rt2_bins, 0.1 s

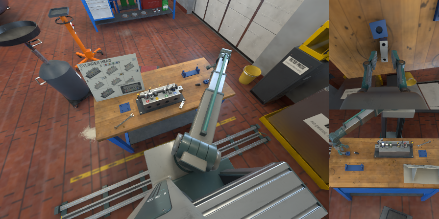R 585 -533 48, 0 0 -100, 99 -15 0, 38. Base. Head -20 60. Camera 18 147 777, 47 -17 -87, -34 -94 0

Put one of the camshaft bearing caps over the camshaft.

0 128 128 127 128 128 128 154 128 128 128 128 128
